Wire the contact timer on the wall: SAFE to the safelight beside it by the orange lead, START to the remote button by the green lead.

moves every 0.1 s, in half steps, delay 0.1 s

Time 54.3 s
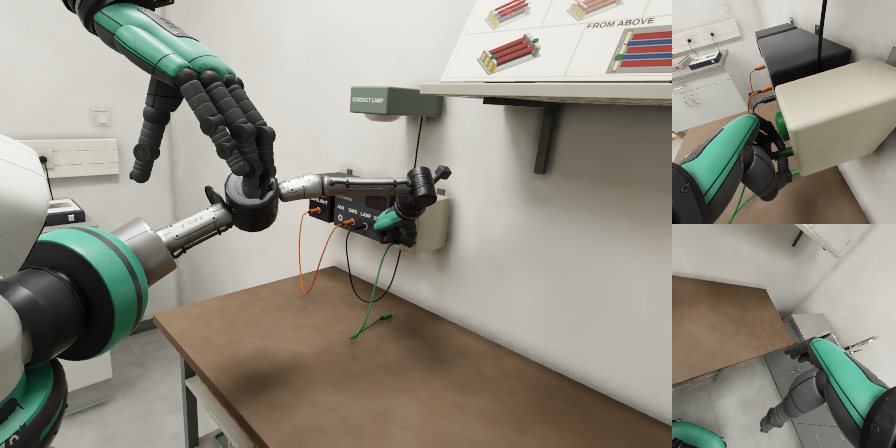C516 R470516345500600501598500479096t515488623i521606624m504606625r487607622l472604602e419509281 L544580495531590529568500427000t514464605i518443608m507455563r489457556l478458551e464544443

hold
L502502503
hold
hold
L501502502
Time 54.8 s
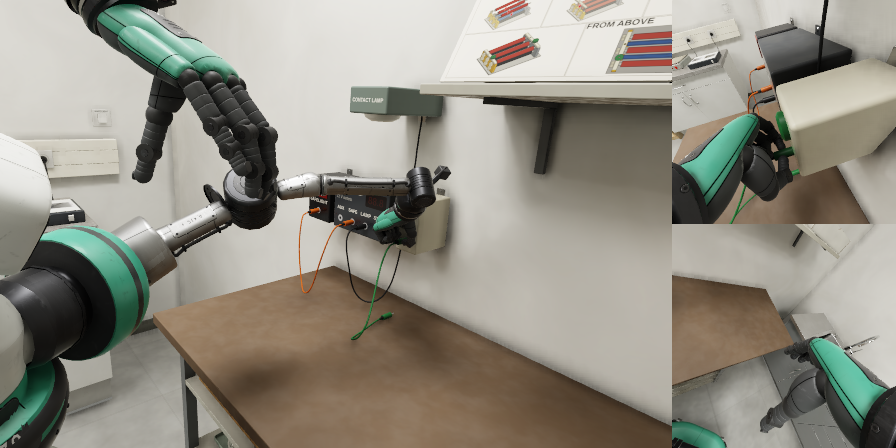C516 R471516345500600501598501479096t515488623i521606624m504606625r487607622l472604602e419509281 L543580495531590529568500427000t516464605i518443608m507455563r489457556l478458551e463543443

L499502498
hold
Lt505476483i506524482m500499499
hold
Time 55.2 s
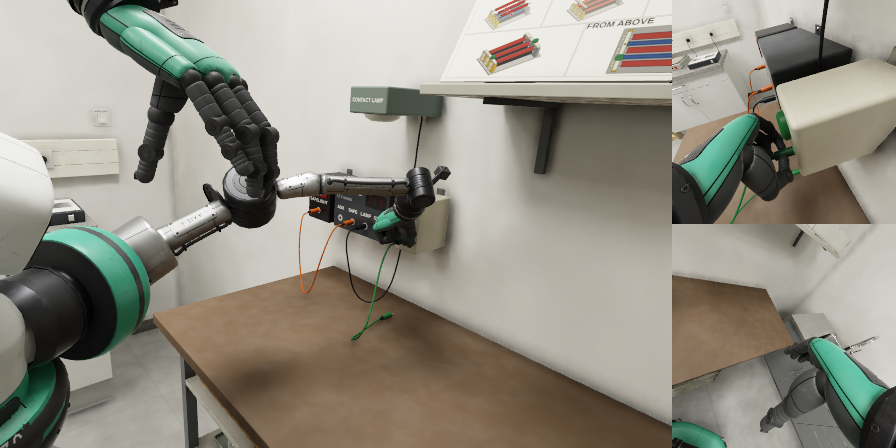C516 R471516346500600501598501479096t515488623i521606624m504606625r487607622l472604602e419509281 L543580495531590529568500427001t516464606i518443608m507455563r489457556l478458551e462543444

Lt504478485i505522484
Lt503482489i504518488
Lt501493497i501507497
Lt500501500i500500501
Lt500501500i500499500
L500502500t500502500i500499500
Lt500502500i500498499
Lt500506501i499494499m500501502r500501501l500501501
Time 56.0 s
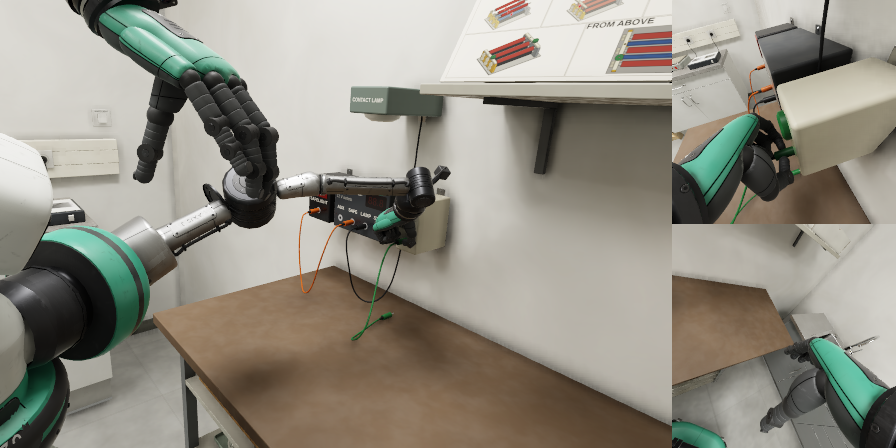C516 R471516346500600501598501479096t515488623i521606624m504606625r487607622l472604602e419509281 L543580495531590529568500427004t516467606i518441608m507454562r489457556l478458551e462543444

Lt501507500i499493499m500502506r500500503l500500503
Lt501503500i499496500m500502507r500501504l500501504
Lm499501507r500502507l501502506
L497496500t500501500i500498500m499500505
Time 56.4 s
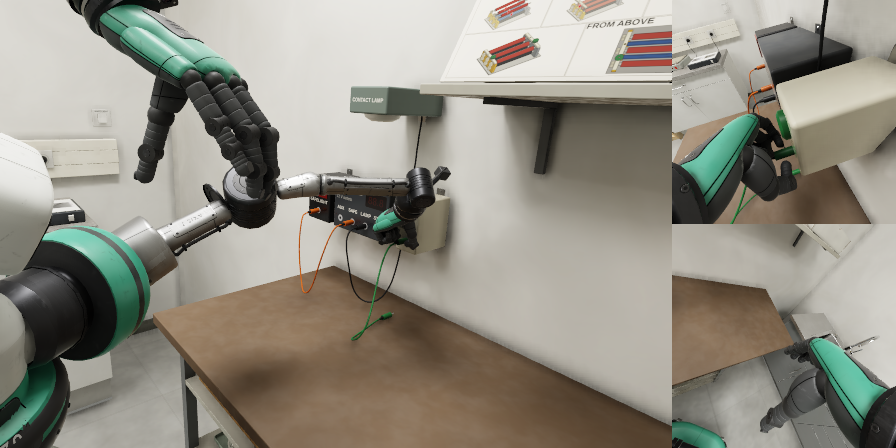C516 R471516346500600501598501479096t515488623i521606624m504606625r487607622l472604602e419509281 L543580495531590529568500427012t517473606i517434608m507457569r490458560l478459555e462543444

L488482494t500502500m500500504r500501505l501500502
L475464486i500498500l501500501
L451458477l501500501
L429464471500502500500
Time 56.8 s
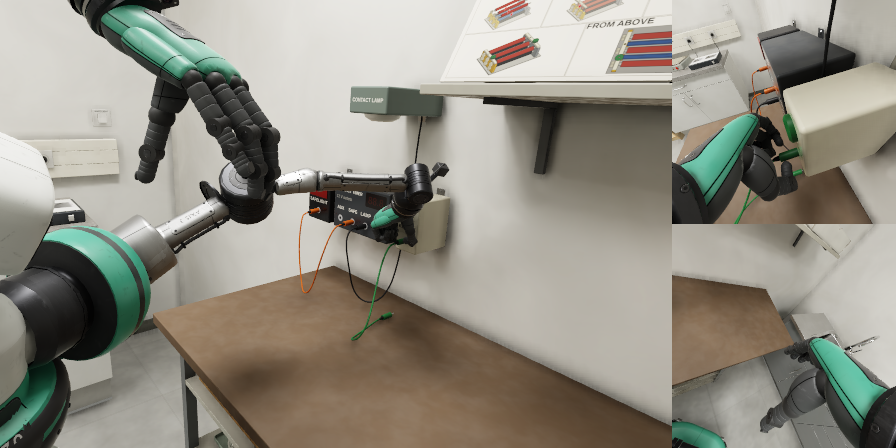C516 R471516346500600501598501479096t515488623i521606624m504606625r487607622l472604602e419509281 L540576493531590529568500427015t517474606i517432608m506457574r490460566l479460558e456538447

L407494475l500501501
L399526480500504497500e393502577
L416570495500506497500e412522565
L445602506502506499500e442540550
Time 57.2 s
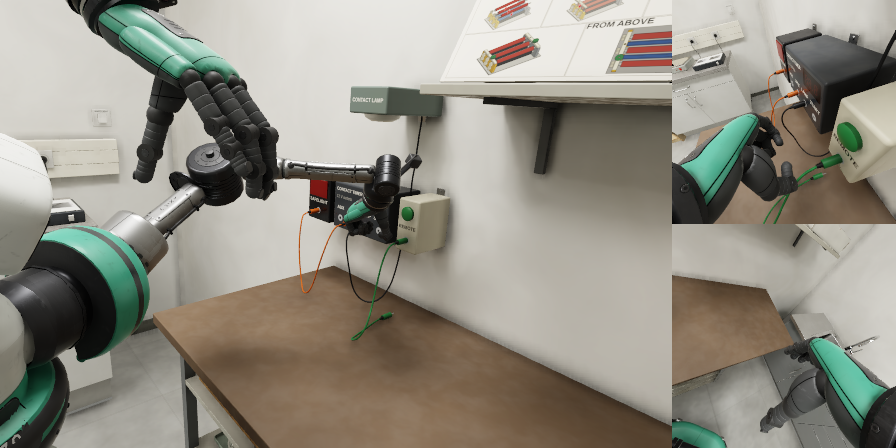C516 R471516346500600501598501479096t515488623i521606624m504606625r487607622l472604602e419509281 L521576489534589529566499425015t517474606i517432608m507457574r490460566l478461559e436537462

L482622516501506502500e481550534
L511622522500506500500e510550520
L532618526502504499500e532546506
L545612527502504499500
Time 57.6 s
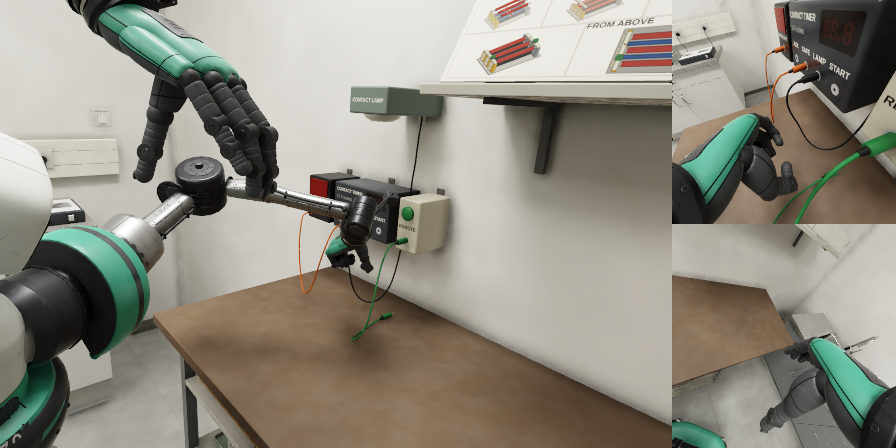C516 R471516346500600501598501479096t515488623i521606624m504606625r487607622l472604602e419509281 L519600492535589528563500422015t517474606i517432608m507457574r490460566l478461559e436547467

L557600527502504499500
L563588525502504499500
L561572522500504497500
L555556517
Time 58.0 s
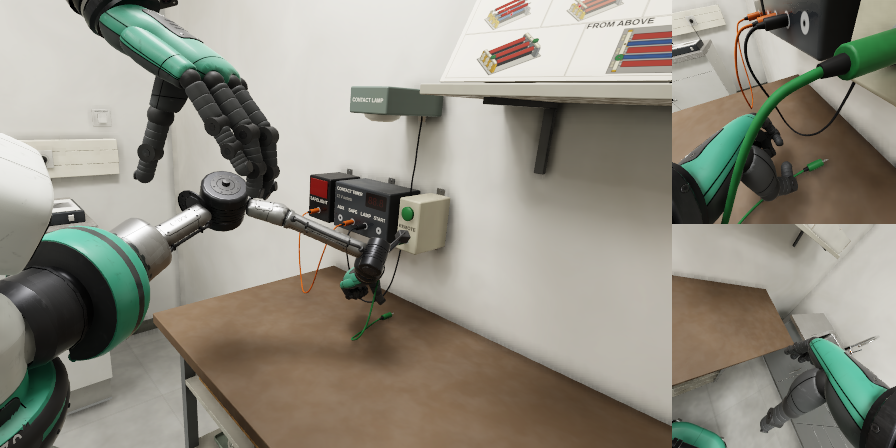C516 R471516346500600501598500479096t515488623i521606624m504606625r487607622l472604602e419509281 L530621497536589529561500421015t517474606i517432608m507457574r490460566l478461559e450552460

L544538512
L534526509
L521512505
hold
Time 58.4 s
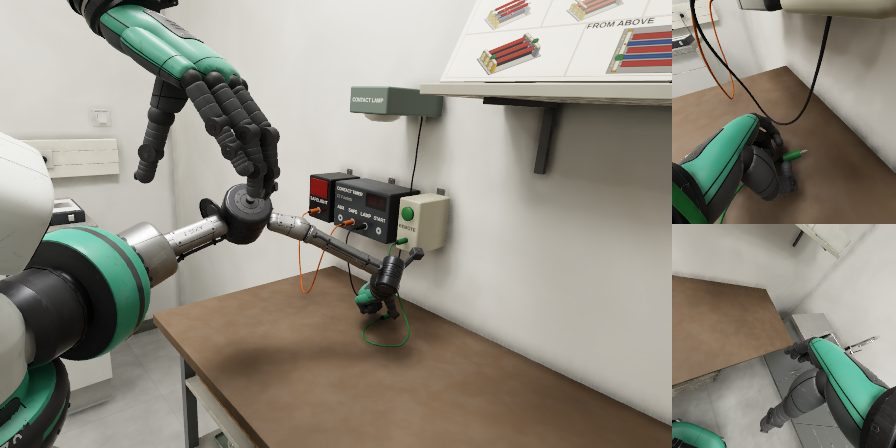C516 R471516346500600501598501479096t515488623i521606624m504606625r487607622l472604602e419509281 L539629500537588528561500421015t517474606i517432608m507457574r490460566l478461559e458556455

hold
hold
hold
hold
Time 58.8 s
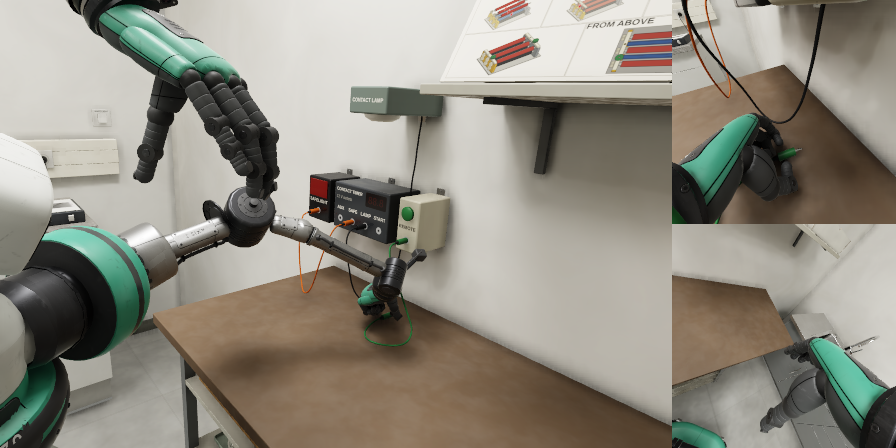C516 R471516346500600501598501479096t515488623i521606624m504606625r487607622l472604602e419509281 L539629500538588528561499420015t517474606i517432608m507457574r490460566l478461559e458556455

L498500501
hold
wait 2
L500500500t500499500i500501500
L498502501t500497499i500503499m500500499r500500499l501500499
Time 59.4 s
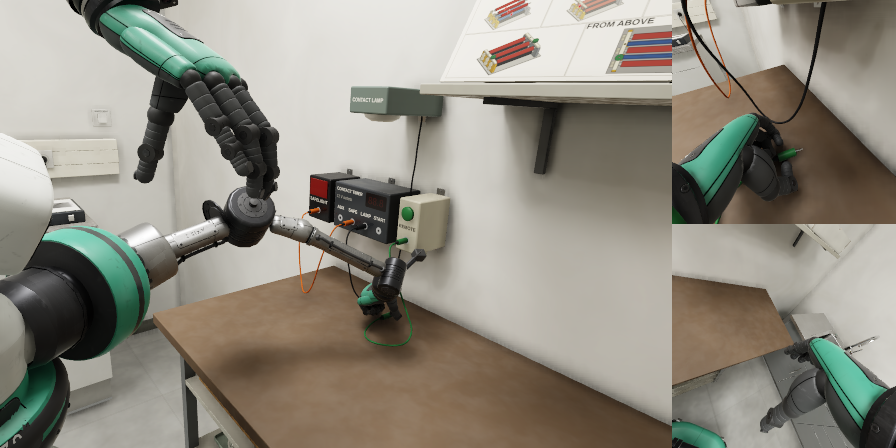C516 R471516346500600501598501479096t515488623i521606624m504606625r487607622l472604602e419509281 L539629500538588528561499420015t517474606i517432608m507457574r490460566l478461559e458556455

L500504503t500498500i500502500m500499500r501500500l501500500
L500506503501500502500i500501500
L500506503t500497499i500503499m500500499r500499498l500499499
L500508503t500501500i500501500m500500501r499500500l500499500
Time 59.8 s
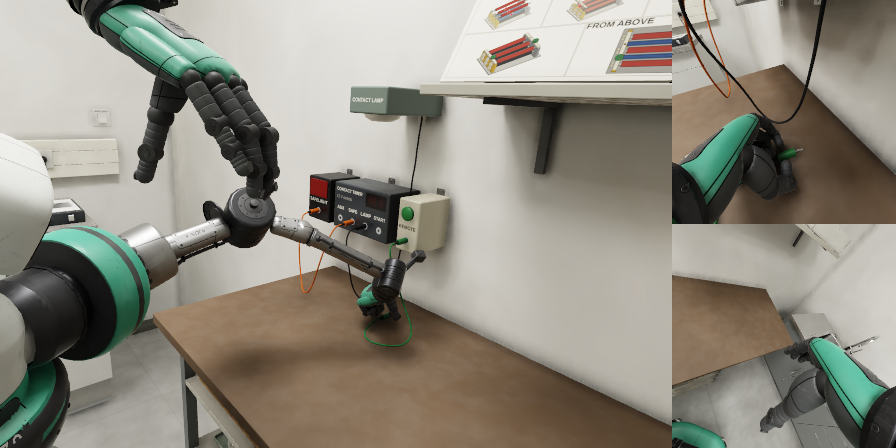C516 R471516346500600501598501479096t515488623i521606624m504606625r487607622l472604602e419509281 L539630501537588528561500420012t517472606i517434607m507456574r491460566l479461559e459557455

L498510504t500498499i500503499m499500500r500500499
L497510502t501500501i500499501m500500501r500500501l500500501
L497508502
L497510502t500501501
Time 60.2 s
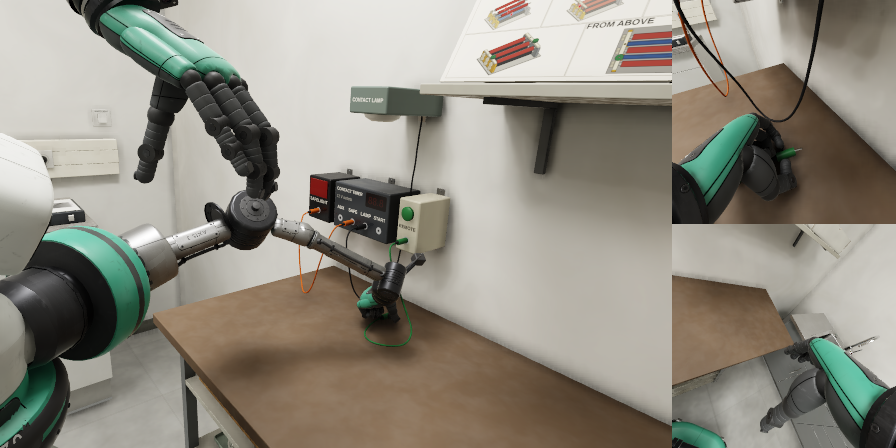C516 R471516346500600501598501479096t515488623i521606624m504606625r487607622l472604602e419509281 L539632501537588528560500420009t518470606i518436607m506457574r490460566l479460559e459557455

L498510504
L498510504
L497510502
L495512504
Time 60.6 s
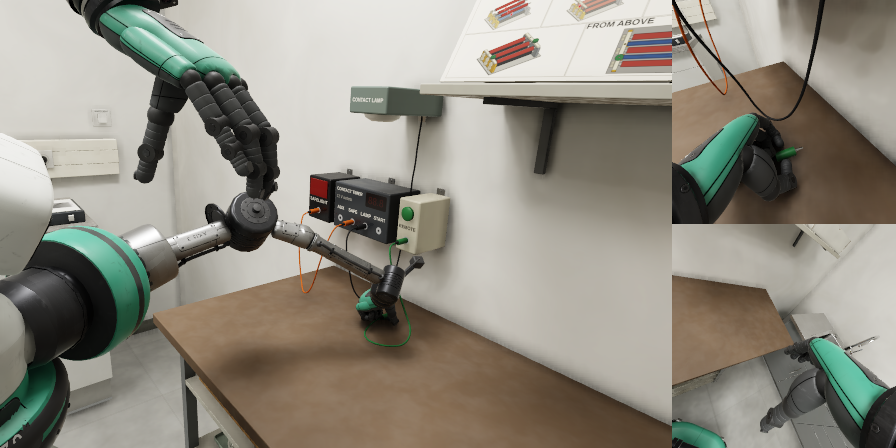C516 R471516346500600501598501479096t515488623i521606624m504606625r487607622l472604602e419509281 L538634502537588528560500420010t518471606i518435608m507457574r490460566l479461559e459558455

L500500500
L500500503
hold
hold
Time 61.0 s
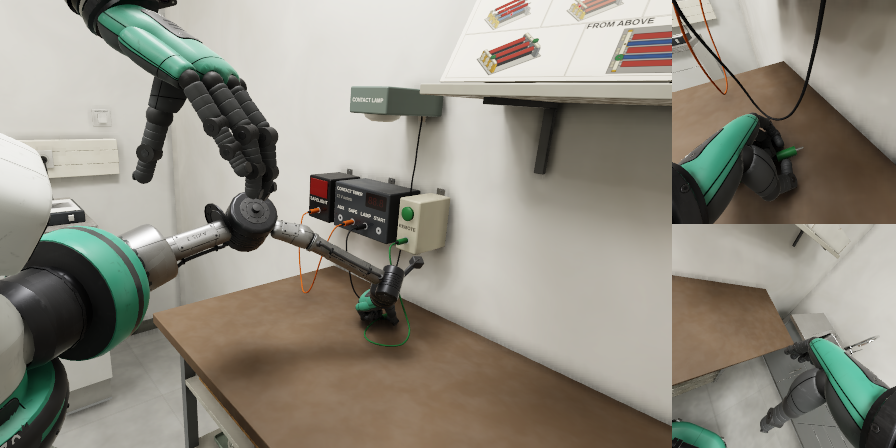C516 R471516346500600501598501479096t515488623i521606624m504606625r487607622l472604602e419509281 L538634502537588528561500420010t518471606i518435608m507457574r490460566l479461559e459558455

hold
hold
Li500501500
L497500502t499495500i500505500
hold
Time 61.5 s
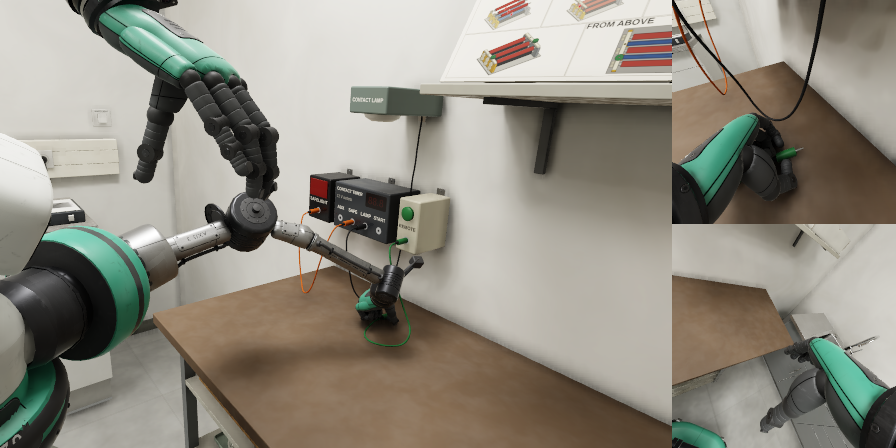C516 R471516346500600501598501479096t515488623i521606624m504606625r487607622l472604602e419509281 L538634502537588528561500420010t518471606i518435608m507457574r490460566l479461559e459558455

Lt500496500i501505500
Lt500498500i501505500
Li501505500
Lt500501499i500501499
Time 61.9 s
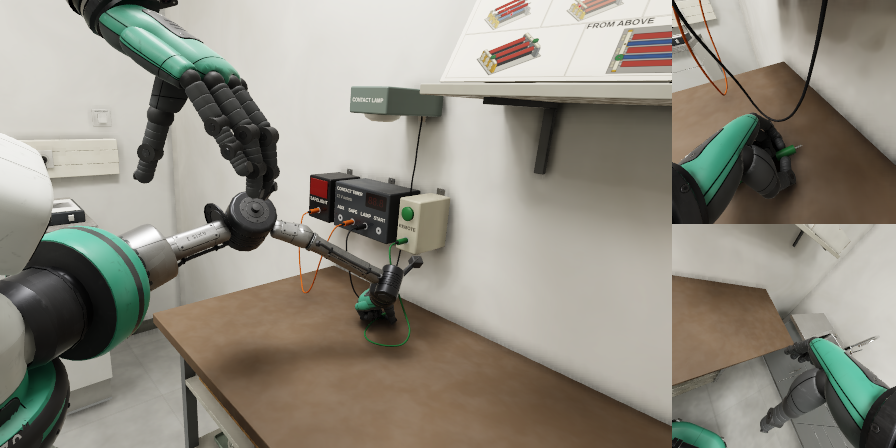C516 R471516346500600501598501479096t515488623i521606624m504606625r487607622l472604602e419509281 L538634502537588528561500420003t518467606i519441608m507457574r490460566l479461559e459558455

Lt500498498i500503497m500500498r500500498l500500498
Lt500496498i500504497m500500497r500500497l501500497
L499494498t500497499m500500497r500500497
L498482497i501503499m500500497r500500497l501500498
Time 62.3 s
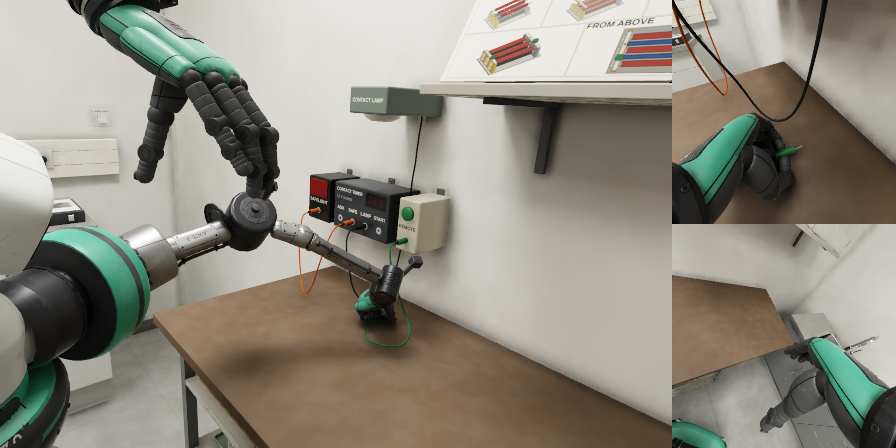C516 R471516346500600501598501479096t515488623i521606624m504606625r487607622l472604602e419509281 L538634502537589528561500420002t518466605i518442607m507456572r490460564l479460557e458558455

L495470494m500500497r500500497l500500498
L490460490m500500497r500500497l500500498
L483460487m500500497r500499498l500499498
L482464486
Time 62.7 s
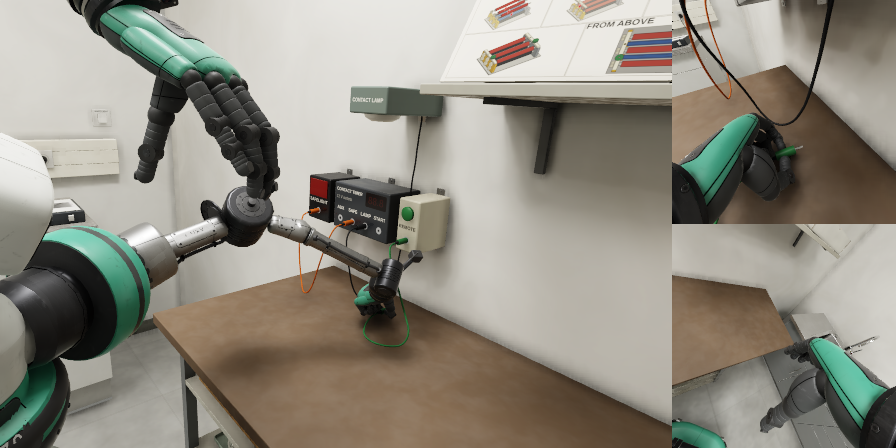C516 R471516346500600501598501479096t515488623i521606624m504606625r487607622l472604602e419509281 L536627501537588528560500420002t518466606i519442608m507456568r490460560l479460555e455554458

L484476489
hold
hold
hold
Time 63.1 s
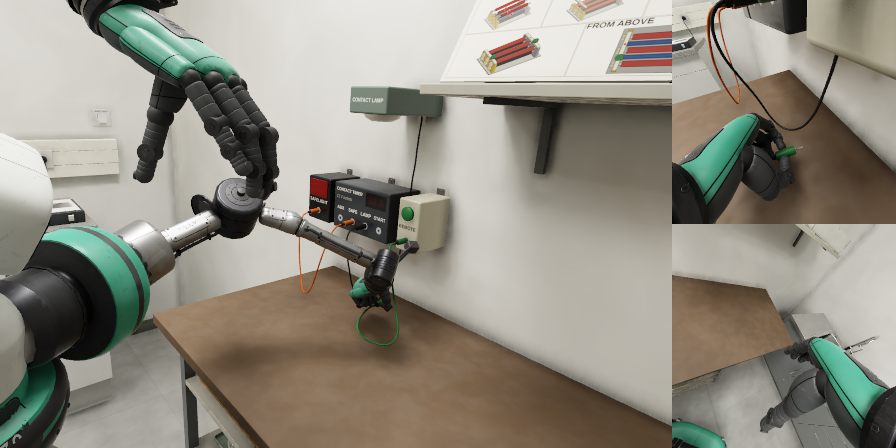C516 R471516346500600501598501479096t515488623i521606624m504606625r487607622l472604602e419509281 L534623499537588528560500420002t518466606i519442608m507456567r490459559l479459554e452553459

hold
hold
hold
hold
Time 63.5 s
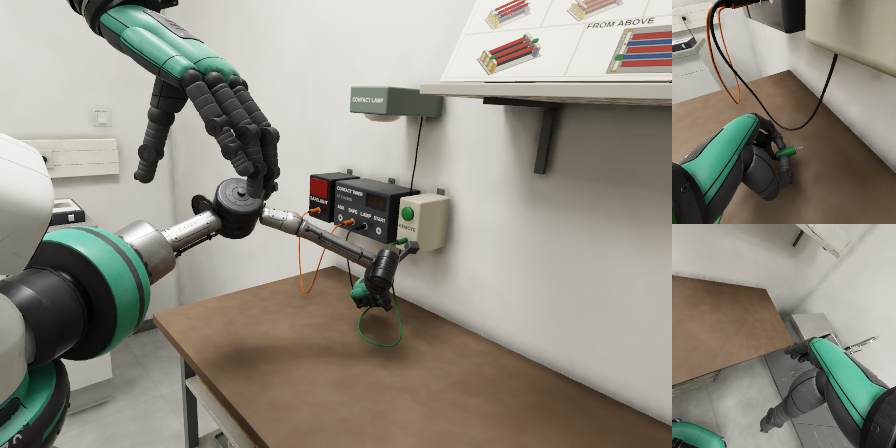C516 R471516346500600501598501479096t515488623i521606624m504606625r487607622l472604602e419509281 L534624499537588528561500420002t518466606i519442608m507456567r490459559l479459554e452553459

hold
L498498497
L483494487
L464490475503498500500
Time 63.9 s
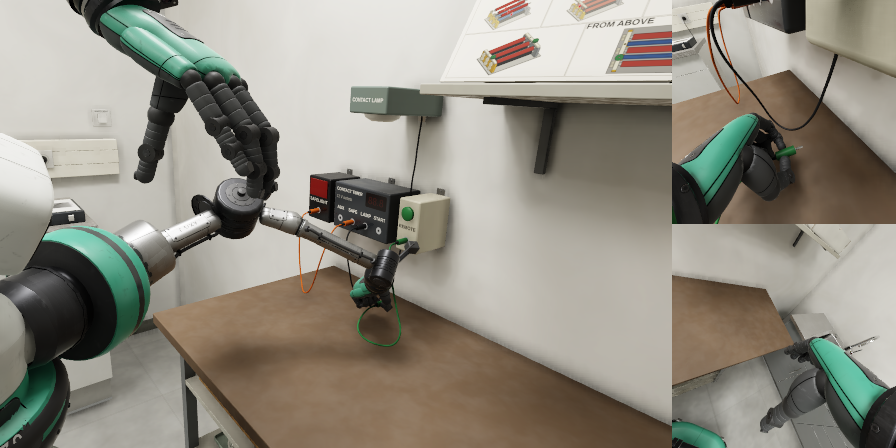C516 R471516346500600501598501479096t515488623i521606624m504606625r487607622l472604602e419509281 L533623499537588529560500420002t518466606i519442608m507456567r490459559l479459554e451553460

L444484462504498502500
L431474454504498505500i500504498r499499499
L420460449506498508500i500505498m500499499l500500499e437494532
L415446449507496510500t501497499m500499498r500499498l500499498e439488525
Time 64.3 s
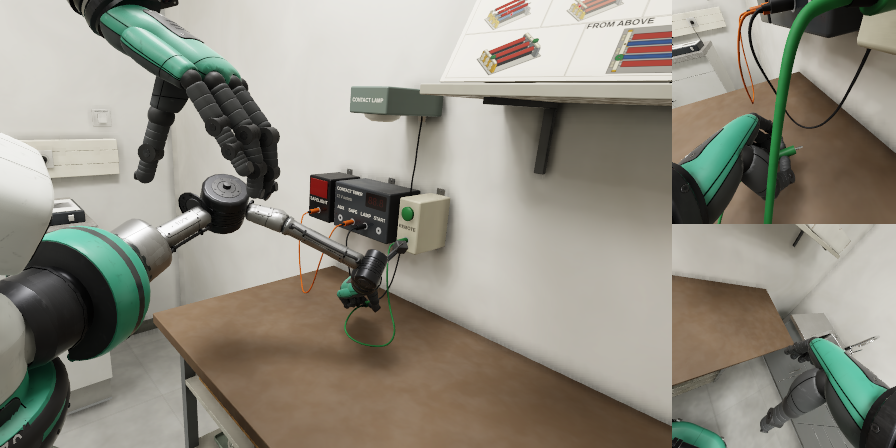C516 R471516346500600501598501479096t515488623i521606624m504606625r487607622l472604602e419509281 L519618490534588532561505421002t518466606i518442608m507456566r490458559l478459553e439552467

L418428453507496510500t501496498i501506497m500499498r500499498e442472516
L427412465507496510500m500500498r500499498e445454503
L440396487506496508500t500495497i501507496m500500498l500500499e451438491
L459388505505498506500e457422475
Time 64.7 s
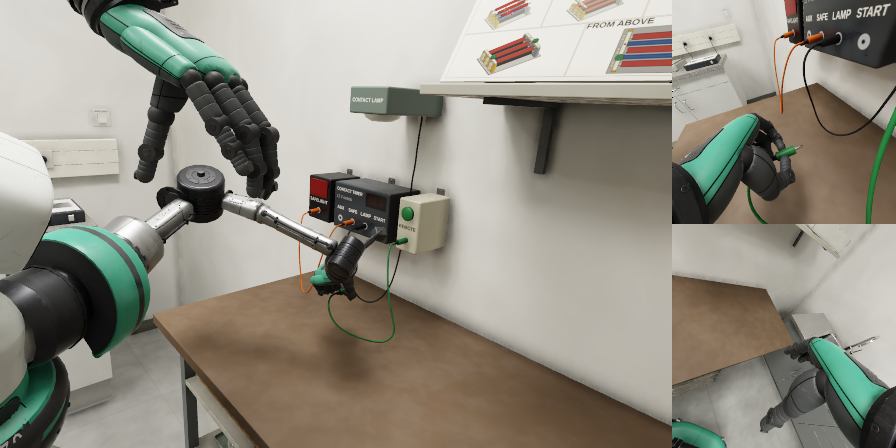C516 R471516346500600501598501479096t515488623i521606624m504606625r487607622l472604602e419509281 L505604483529588537562511423002t518466606i518443608m507455564r490457557l478458552e428544468

L482380526t500494498i501508497e467416465
L500388540500498503500t500495498i501507497e481428461
L527418557t500497499i501504498e509460471
L549458566t500498499m500500501l501500501
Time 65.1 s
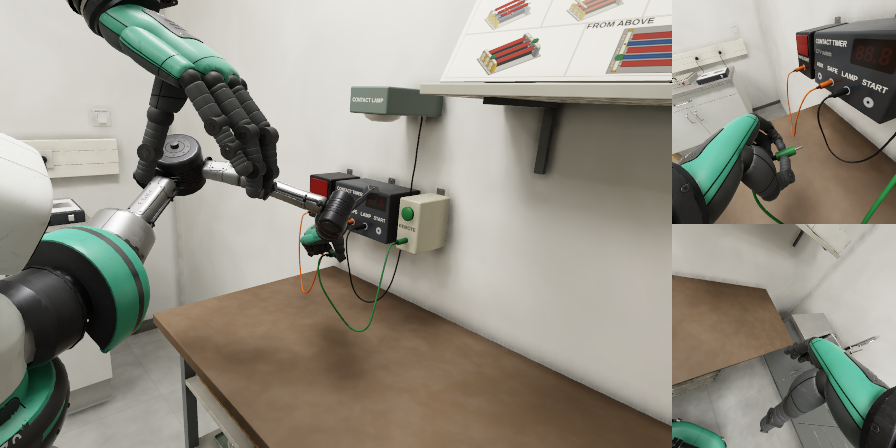C516 R471516346500600501598501479096t515488623i521606624m504606625r487607622l472604602e419509281 L503581489527589538563513423002t518466606i518443608m507455563r490457556l478459551e424530462

L559492563501500502500m500500502r500500501
L555506554t501496498i501505497
L542512541i501506497m499500500
L530508527t501495498m500500499r500500499l500500499
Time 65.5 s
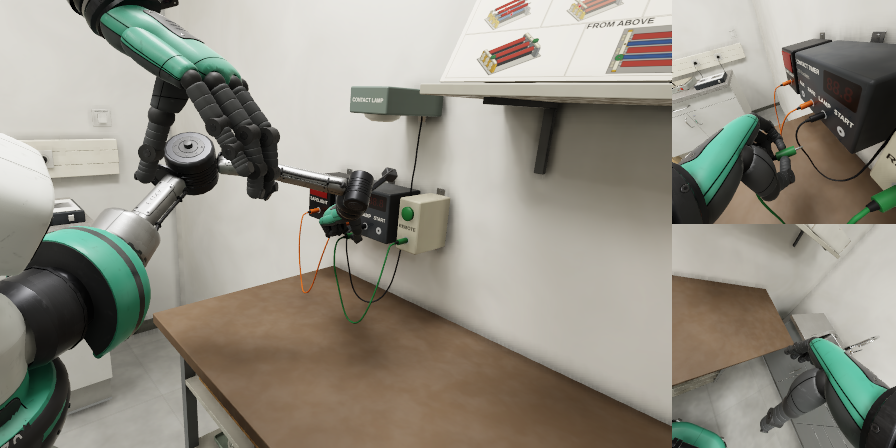C516 R471516346500600501598501479096t515488623i521606624m504606625r487607622l472604602e419509281 L514579501526589538563514424002t518466606i519443608m507455565r490457557l479459552e434533460

L516504515t500494498i501507497
Lt500495498i501506497m500500499
Lt500497499i501504498
Lm500500501r500500501l500500501
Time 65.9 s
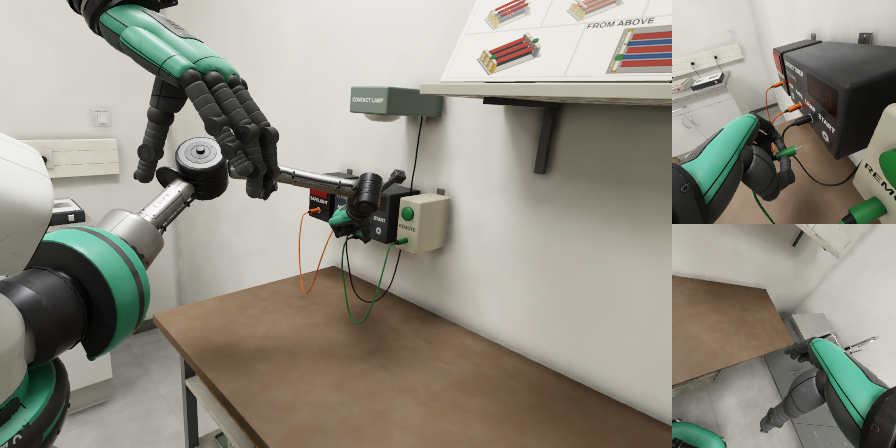C516 R471516346500600501598501479096t515488623i521606624m504606625r487607622l472604602e419509281 L517580504527589538563514423002t518466606i519443608m506455563r490458556l478459551e436534460

L500500500m500500502
L508498507
L516498515r500500501l501501501
L521498522500502500500
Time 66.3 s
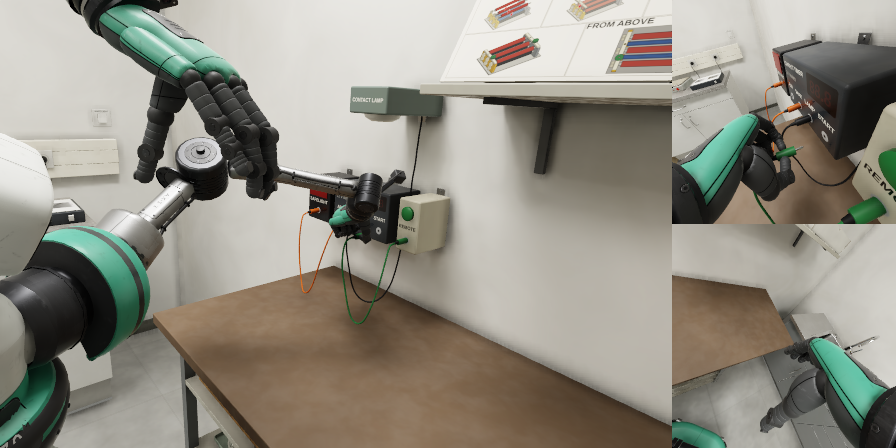C516 R471516346500600501598501479096t515488623i521606624m504606625r487607622l472604602e419509281 L519580505527589538563514423002t518466607i519443608m506455565r490458558l478459552e438534459

L521498522
L517498517
L512498513
L510498510
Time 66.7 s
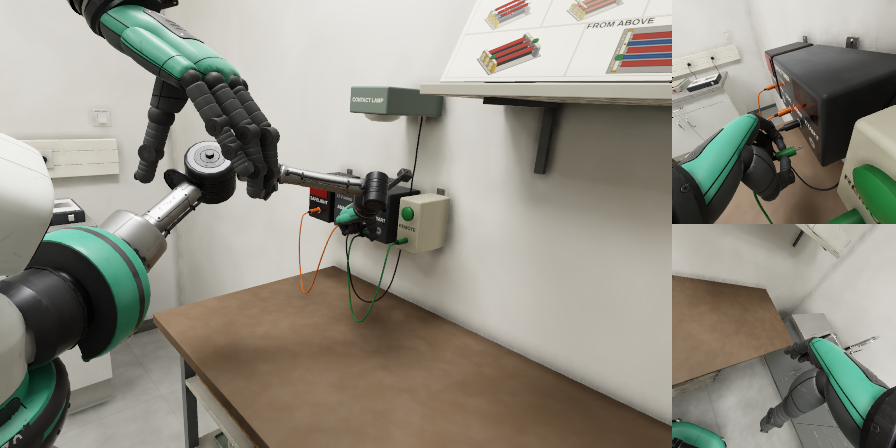C516 R471516346500600501598501479096t515488623i521606624m504606625r487607622l472604602e419509281 L522580509527589538562514423002t518466607i519443608m506455565r490458558l479460553e441536458

L509498508
L508500507
L506500505
L506498505
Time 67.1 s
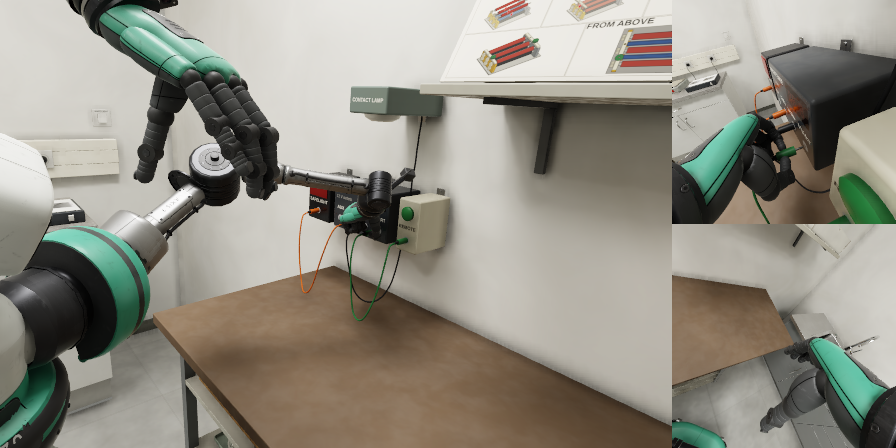C516 R471516346500600501598501479096t515488623i521606624m504606625r487607622l472604602e419509281 L524580510527589538562514423002t518466607i519443608m506455565r490458558l479460553e443536457

L505498504
hold
L501498502
hold
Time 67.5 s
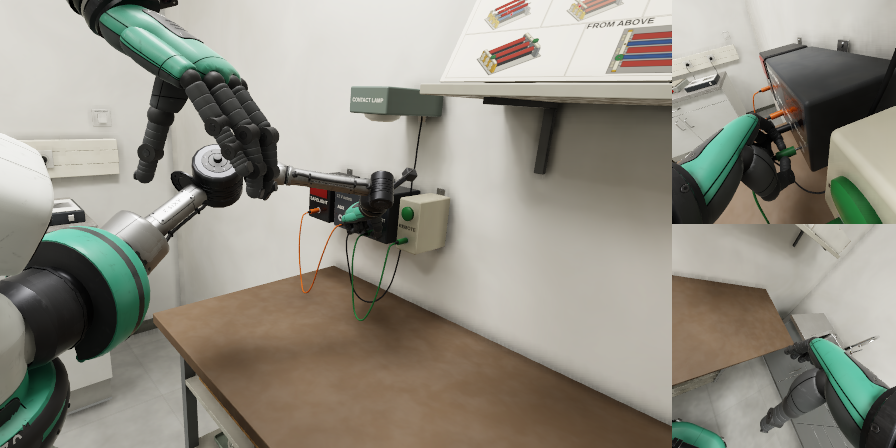C516 R471516346500600501598501479096t515488623i521606624m504606625r487607622l472604602e419509281 L525580511527589538562514423002t518466607i519443608m506455565r490458558l479460553e444537457

hold
hold
Lt501496498m500501501r500501501l500500501
L500500500498498501500t502491495i501508495
L502498499497496502500t502487493i502512493r500500499l500499500
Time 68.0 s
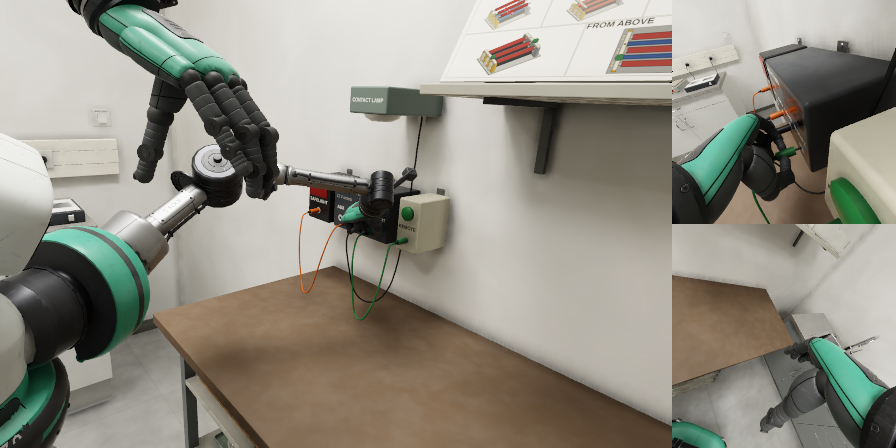C516 R471516346500600501598501479096t515488623i521606624m504606625r487607622l472604602e419509281 L525580511527588538562514423002t517466606i519443608m506456566r490458559l478460553e444537457

L506500501t502487493i502513493m500499498l500499498
L508500504r500499498
L510500507t502485492i502516490m500499498
L513500508500500500500t503482490i502519487r499499499
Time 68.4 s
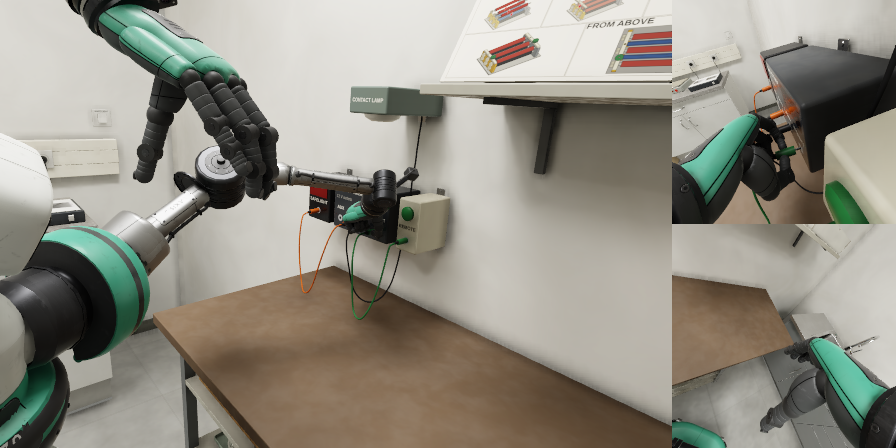C516 R471516346500600501598500479096t515488623i521606624m504606625r487607622l472604602e419509281 L525580511526589537564513424001t518465605i521443609m506455564r490458557l478459552e447537455

L513502508t503480488i503521485m500500499
L513500508t504477485i505522483r500499499l500500499
L514502509t505475483i506524481
L516502511t506474482i507525479
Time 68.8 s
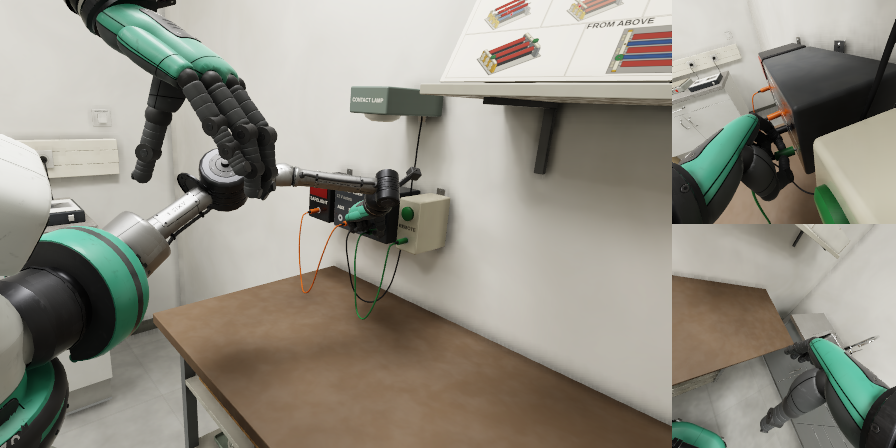C516 R470516345500600501598500479096t515488623i521606624m504606625r487607622l472604602e419509281 L527580512525589537564513424001t516465605i518443608m506455563r490457556l478459551e449538454

L517504513
L516502511
L503502500
hold
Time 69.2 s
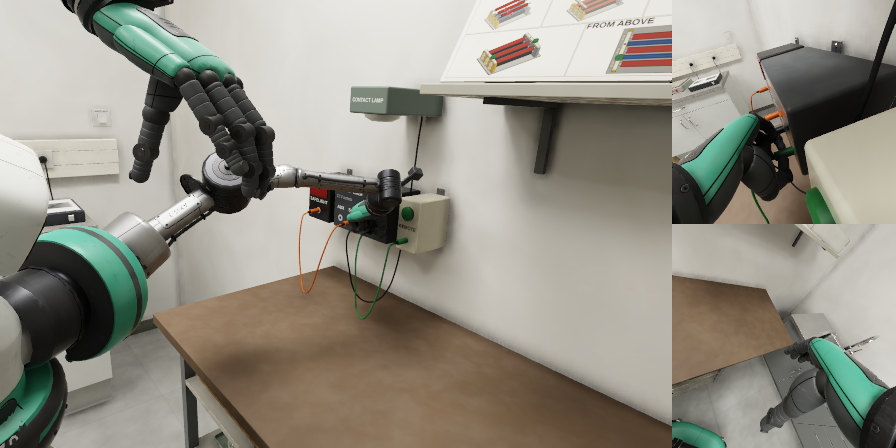C516 R470516345500600501598500479096t515488623i521606624m504606625r487607622l472604602e419509281 L528580513525589537564513424000t516464605i518442608m506455563r490457556l478459551e450539454

hold
hold
hold
hold
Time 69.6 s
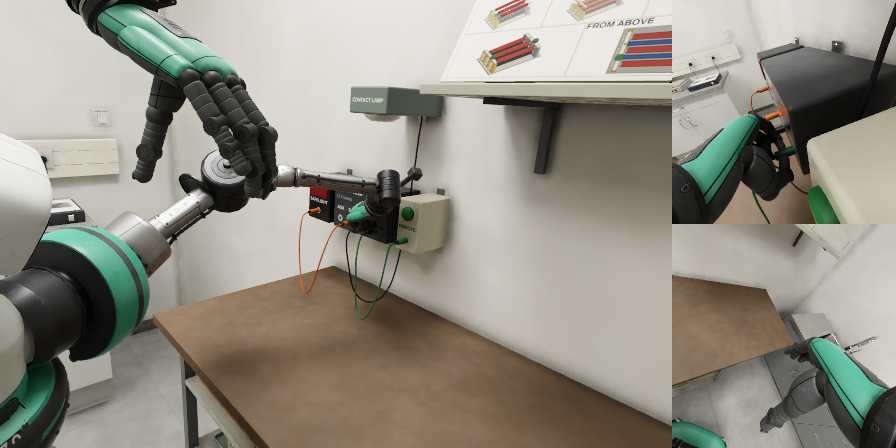C516 R471516345500600501598500479096t515488623i521606624m504606625r487607622l472604602e419509281 L528580513526589537564513424000t517464605i518443608m506455563r490457556l478459551e449538454

L503500500
L499500498t504475482i506526480
hold
hold
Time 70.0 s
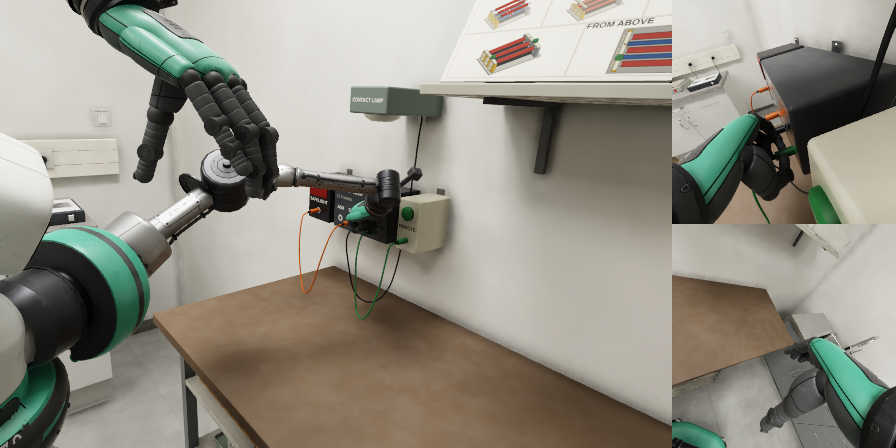C516 R471516346500600501598501479096t515488623i521606624m504606625r487607622l472604602e419509281 L528580513526589537563513424000t517464606i518443608m506455563r490457556l478459551e449538454

Lt503477484i506524482
Lt503475481i506526479
Lt503480487i505521485
Lt501493496i502508496
Lt500501500i500500501
Lt500501500i500499500
Lt499502500i499499500
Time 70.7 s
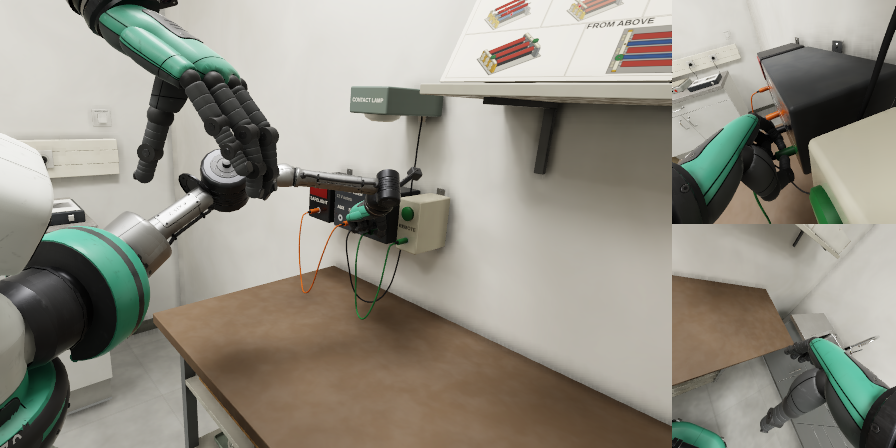C516 R471516346500600501598501479096t515488623i521606624m504606625r487607622l472604602e419509281 L527580512526589537563513424003t518466606i518441609m506455563r490457556l478459551e449538454

Lt500502500i500498499
Lt500506501i499494499m500500502r500501501l500501501
Lt500506500i499493499m500501505r500500503
Lt500503500i499496499m500500506r500501504l500501504
Lm500500506r500504505l501501503
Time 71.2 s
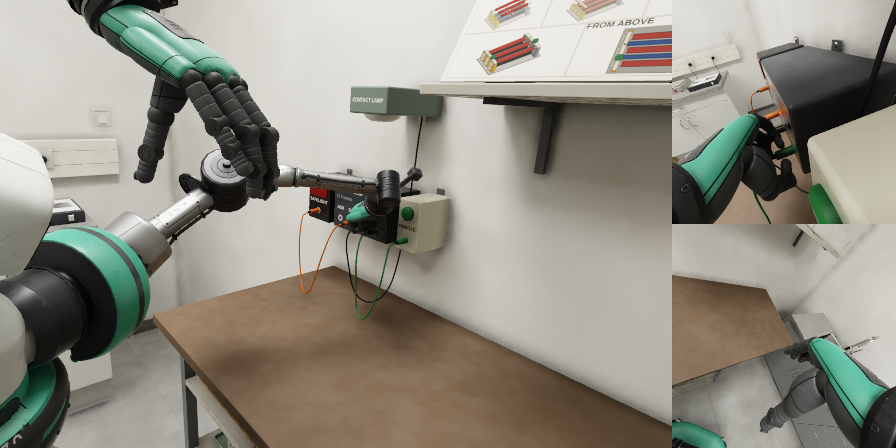C516 R471516346500600501598501479096t515488623i521606624m504606625r487607622l472604602e419509281 L528580512526589537563513424012t517472606i517434608m506456567r490457558l478460552e449538454

L499496498t500502500i500498500m500500505r500502506l501501506
L491480492m500501504
L480462483m500501503r500499503l501500504
L462450466r500500502
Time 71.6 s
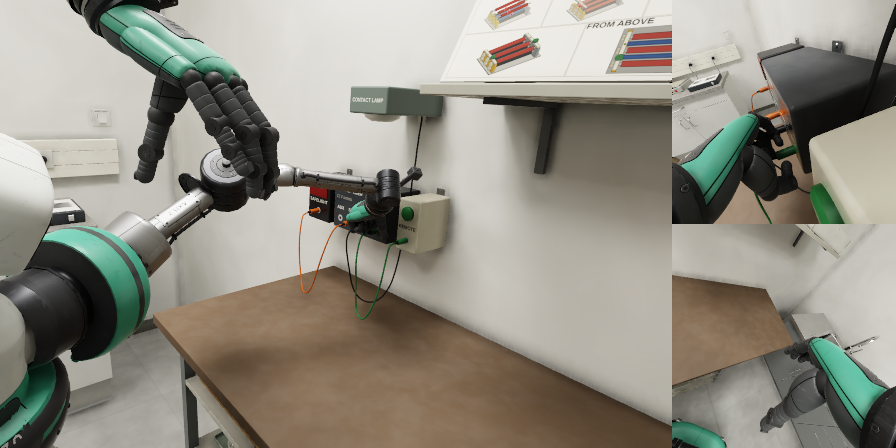C516 R471516346500600501598501479096t515488623i521606624m504606625r487607622l472604602e419509281 L527578511526589537563513424014t517474606i517432608m506456573r490459565l478461558e446536455

L444452452
L429462438
L420472432e419472518
L425482436e427464502
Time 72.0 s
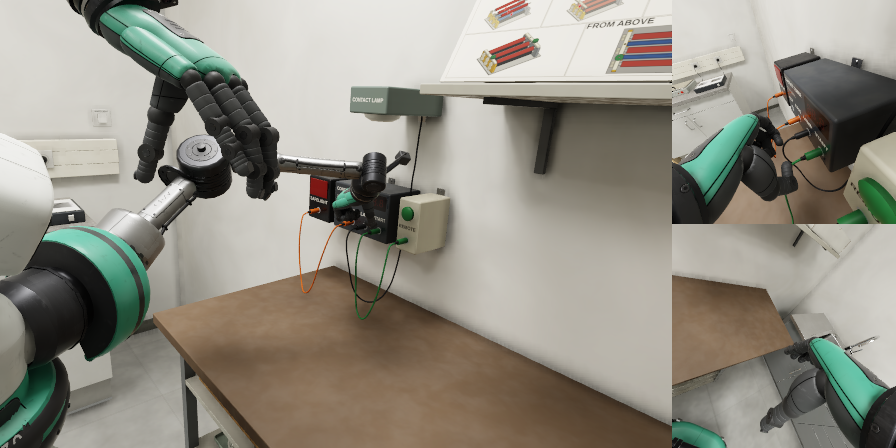C516 R471516346500600501598501479096t515488623i521606624m504606625r487607622l472604602e419509281 L512569499526589537563513424015t517474606i517432608m506457574r490460566l479461559e431531459

L437490445e440464492
L451496457
L465500469
L481502484
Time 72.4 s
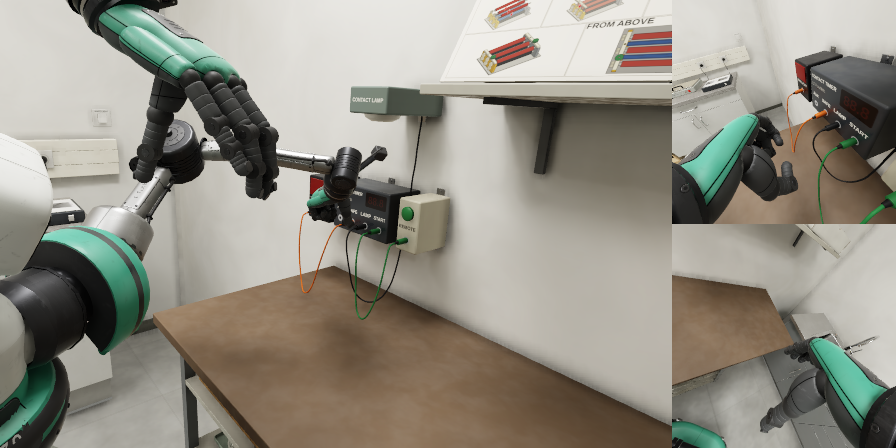C516 R471516345500600501598501479096t515488623i521606624m504606625r487607622l472604602e419509281 L502567491526589538564514424015t517474606i517432608m506457574r490460566l479461559e421526459

L494500495
hold
hold
hold
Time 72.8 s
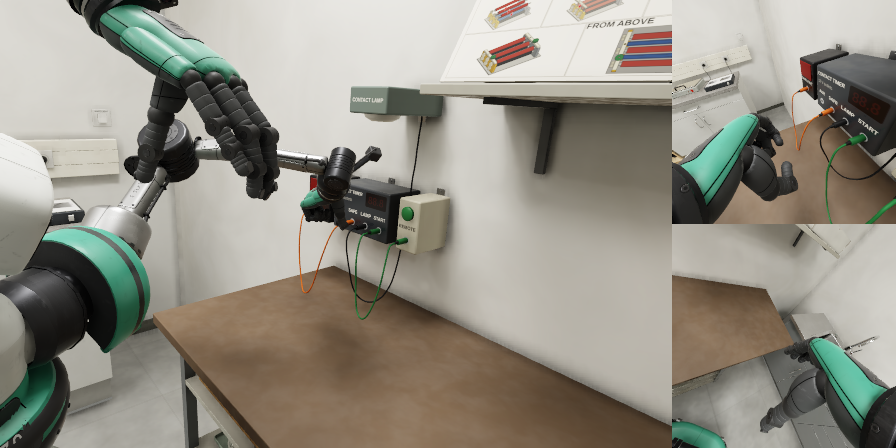C516 R471516346500600501598501479096t515488623i521606624m504606625r487607622l472604602e419509281 L501567490525589537564514424015t517474606i517432608m506457574r490460566l479461559e421526459

hold
hold
hold
hold
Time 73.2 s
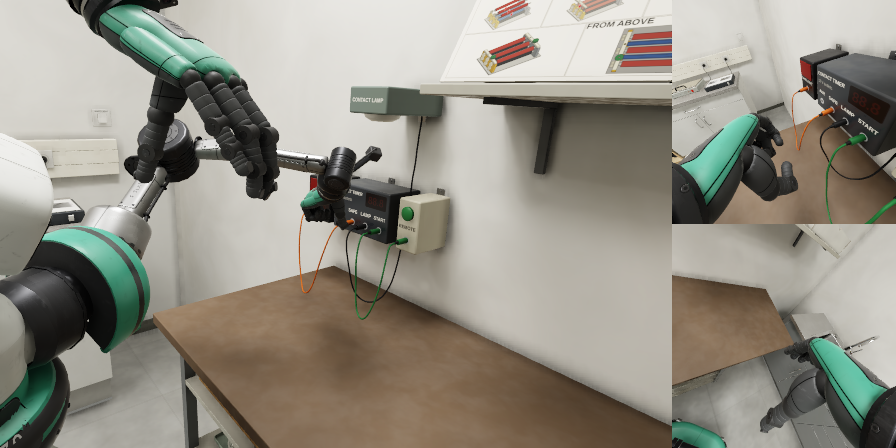C516 R471516346500600501598501479096t515488623i521606624m504606625r487607622l472604602e419509281 L501567490525589537564514424015t517474606i517432608m506457574r490460566l479461559e421526459

hold
hold
hold
hold
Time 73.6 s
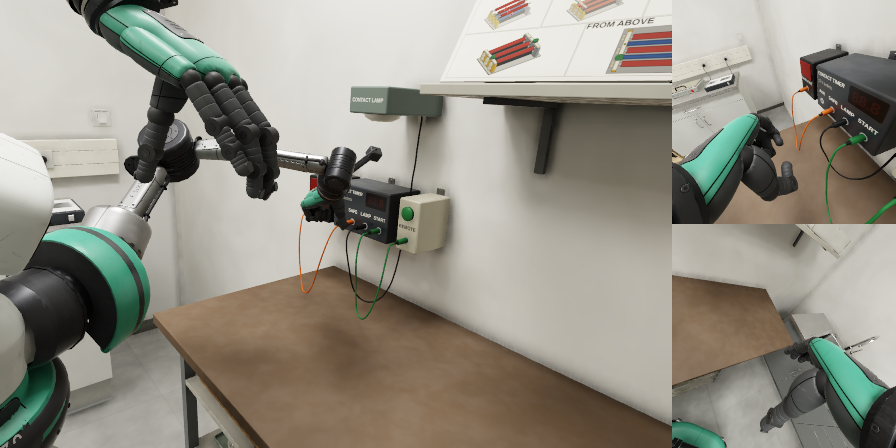C516 R471516346500600501598501479096t515488623i521606624m504606625r487607622l472604602e419509281 L501567490525589537564514424015t517474606i517432608m506457574r490460566l479461559e421526459

done
